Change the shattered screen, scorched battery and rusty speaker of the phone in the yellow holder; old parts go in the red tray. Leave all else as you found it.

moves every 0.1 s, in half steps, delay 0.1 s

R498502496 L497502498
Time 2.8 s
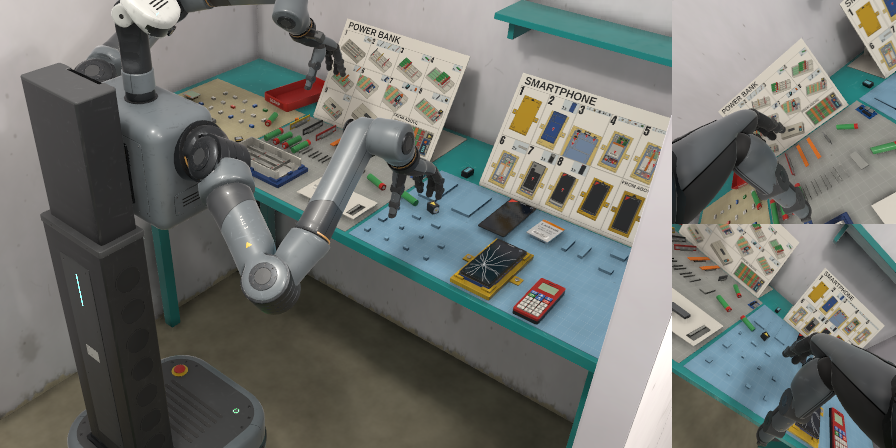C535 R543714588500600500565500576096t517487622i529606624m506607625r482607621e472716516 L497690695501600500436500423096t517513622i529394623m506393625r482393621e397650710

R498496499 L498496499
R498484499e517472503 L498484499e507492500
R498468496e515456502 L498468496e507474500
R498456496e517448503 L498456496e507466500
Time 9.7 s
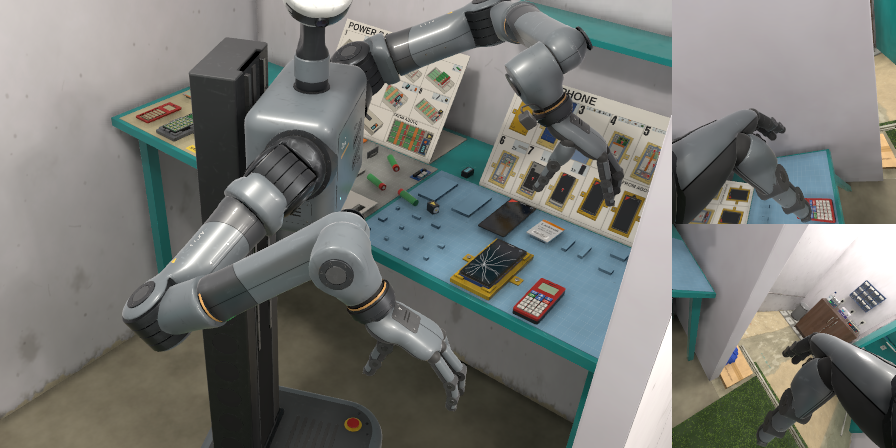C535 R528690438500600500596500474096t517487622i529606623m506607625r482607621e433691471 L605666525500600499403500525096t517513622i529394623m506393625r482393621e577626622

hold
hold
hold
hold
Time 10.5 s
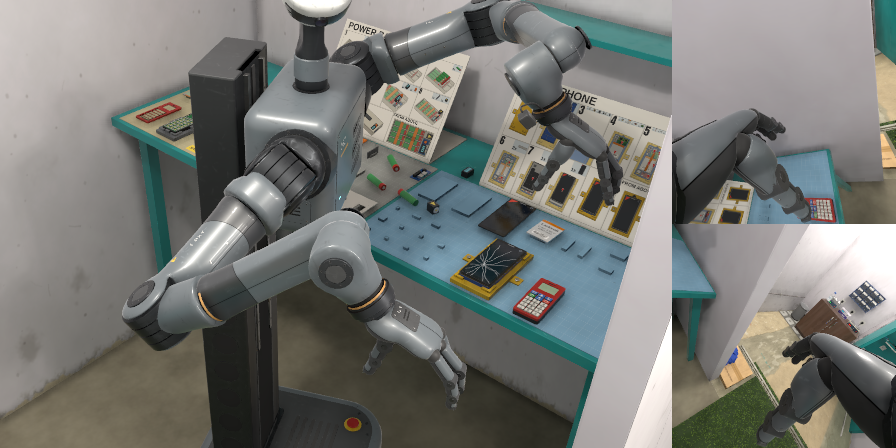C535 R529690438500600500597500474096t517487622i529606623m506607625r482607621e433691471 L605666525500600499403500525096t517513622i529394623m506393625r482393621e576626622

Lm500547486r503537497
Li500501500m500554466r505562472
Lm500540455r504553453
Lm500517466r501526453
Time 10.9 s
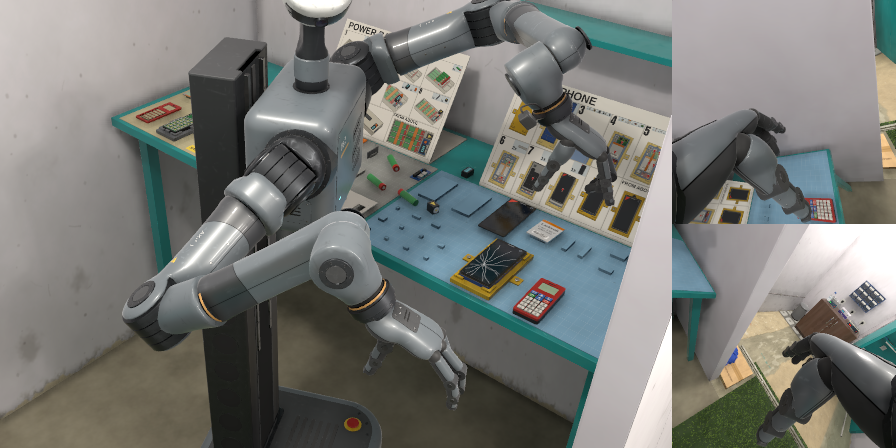C535 R529690438500600500597500474096t517487622i529606623m506607625r482607621e433691471 L605666525500600499403500525079t517513622i529395624m506439609r486434615e576626622

hold
Lr500500491
Lr500500497
L494508510500490500500t500495502i499510502m500500499
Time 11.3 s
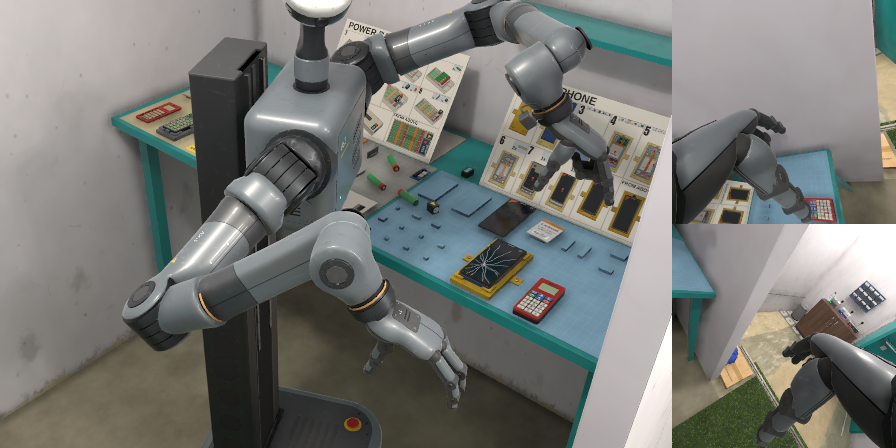C535 R529690438500600500597500474096t517487622i529606623m506607625r482607621e433691471 L605666525500600499403500525071t517513622i529395624m506456576r487460569e576626622

L491520527500472500500t500489502i498516502
L487528541500456500500i499515501
L486534550501444498500t500489500i499510499
L484538554501440498500t500490500i499510500
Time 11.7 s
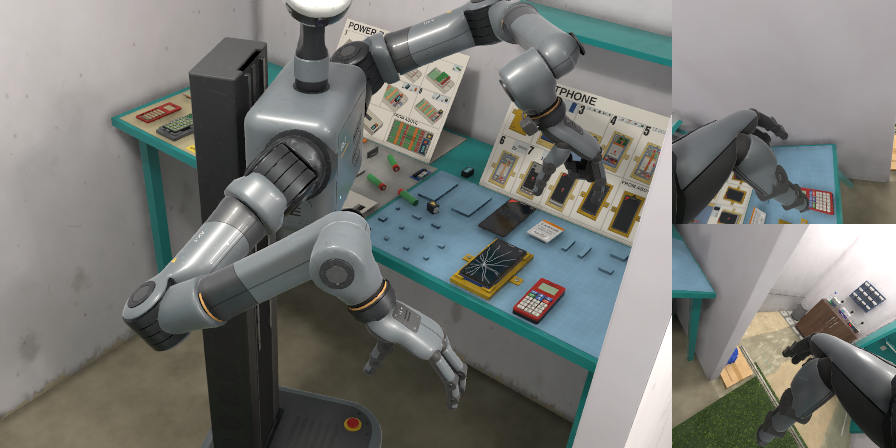C535 R529690438500600500597500474096t517487622i529606623m506607625r482607621e433691471 L604670530500600499400500507054t517504624i527410625m506456575r487460567e576625623

L483540552500440500500t500490500i499510500
L484540554502440501500t500489500i500505500e500502488
L485540556502440501500t499500500e491484488
L483538555502440501500t500492500i499509499m500500499r500499498e485474486
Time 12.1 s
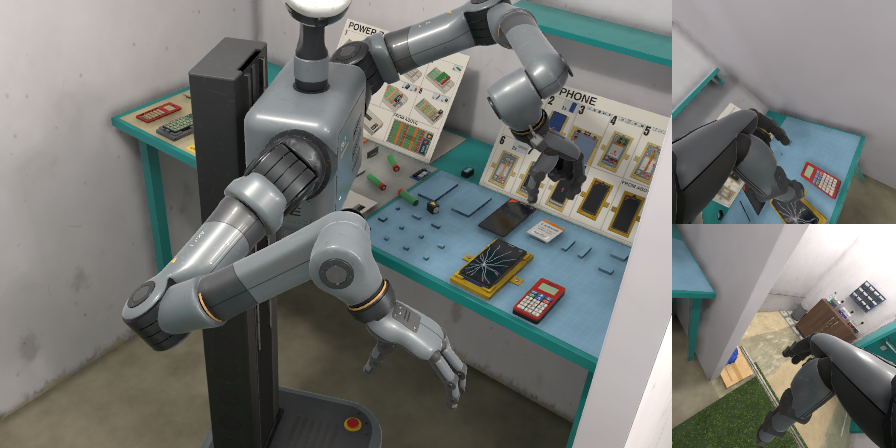C535 R529690438500600500597500474096t517487622i529606623m506607625r482607621e433691471 L601678542500600499407500463036t517491624i526421625m506456575r487460567e576625622

L483538555502440501500t500501500i500502500m500501500r500500499e482472483
L484538554503440499500t500498499m500500501e482472483
L484538554500440500500t500497499m500500501r500500501e489484484
L484538554500440500500t500489499i499510498m500500498r500500499e493492489
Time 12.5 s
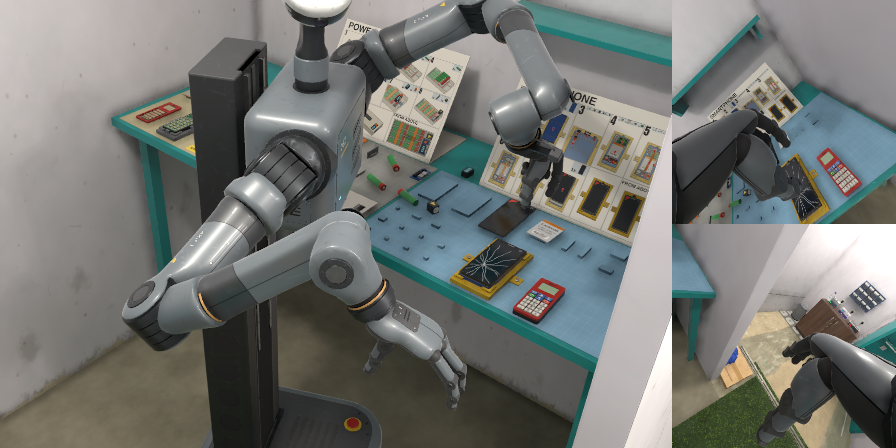C535 R529690438500600500597500474096t517487622i529606623m506607625r482607621e433691471 L598686553501600500433500426032t517489624i526424625m506457575r487460566e572617621

L485540556502438501500t500498500i500499500m500500499r500500501e503506495
L486538555502440501500e515522502
L486540555502440501500m500500501r500500501e521530512
L486540555500440500500t500501500
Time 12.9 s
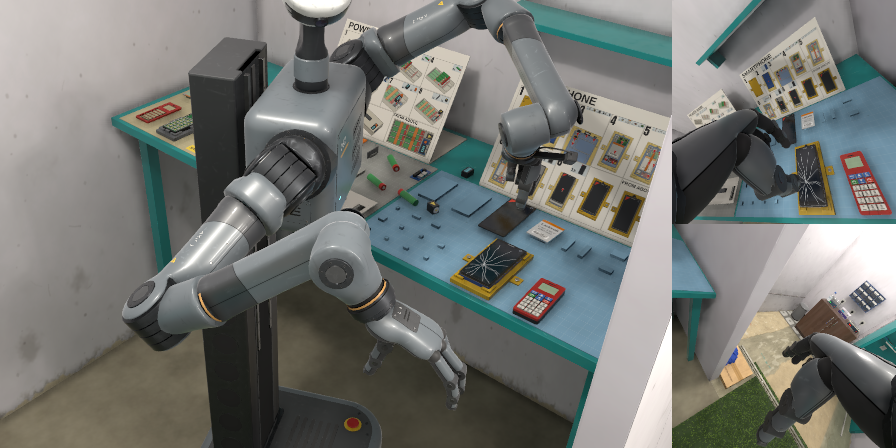C535 R529690438500600500597500474096t517487622i529606623m506607625r482607621e433691471 L595695565501600500472500404027t517484623i526425625m506456574r487460567e571617622

L484540554500440500500
L484538554500442500500
L483540555500440500500
L484536551500444500500
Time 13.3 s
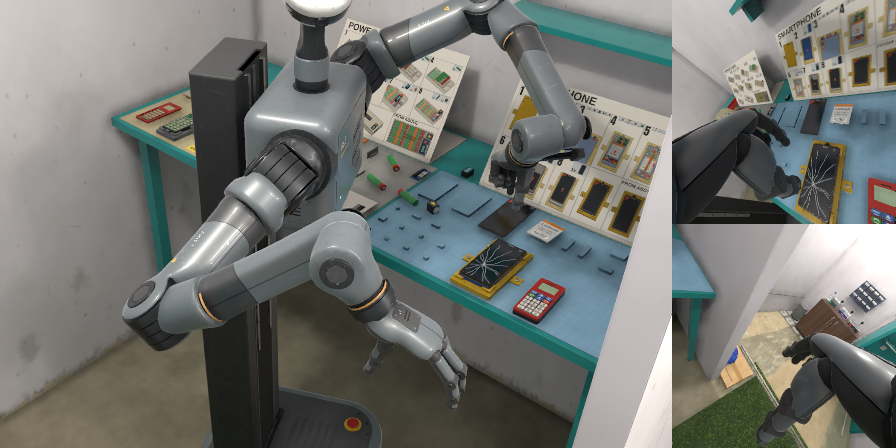C535 R529690438500600500597500474096t517487622i529606623m506607625r482607621e433691471 L593703576501600500516500401029t517485623i526423625m506456575r487460567e575622629

L488532544501452503500
L491520530499468502500t500504500i500496500
L495510513500486500500e504508498
hold
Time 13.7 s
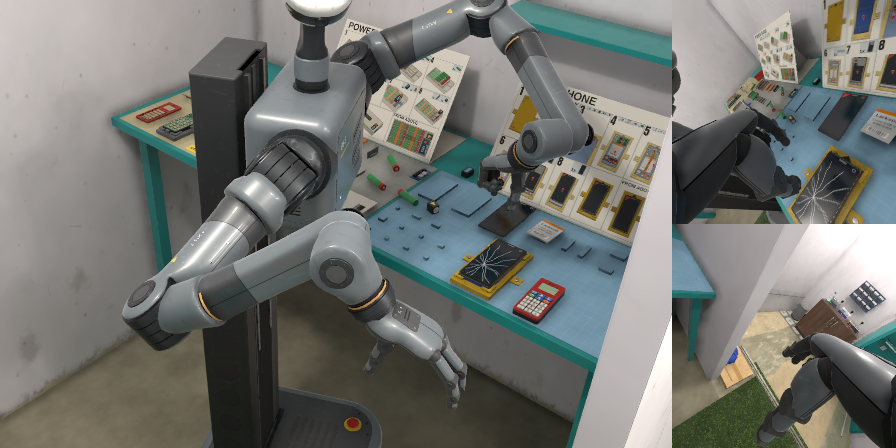C535 R529690438500600500597500474096t517487622i529606623m506607625r482607621e433691471 L591709585500600500549500413030t517486623i526422625m506456575r487460567e576626637

hold
hold
hold
hold
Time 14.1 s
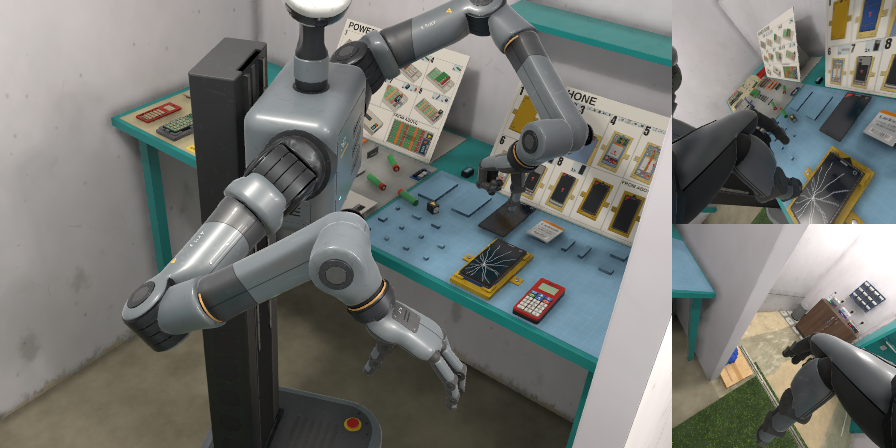C535 R529690438500600500597500474096t517487622i529606623m506607625r482607621e433691471 L590710585500600500551500414035t517489623i527419625m506456575r487460567e576625637

hold
hold
hold
hold
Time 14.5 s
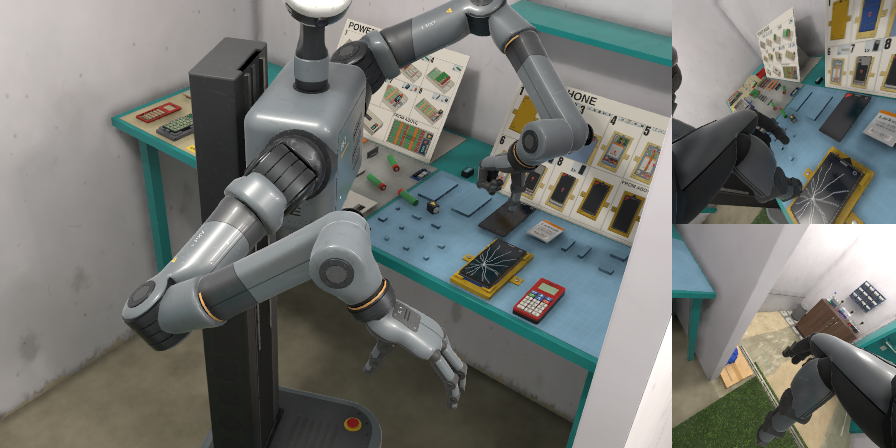C535 R529690438500600500597500474096t517487622i529606623m506607625r482607621e433691471 L590710585500600500550500414035t517489623i527419625m506456575r487460567e576625637

hold
hold
hold
L495502501
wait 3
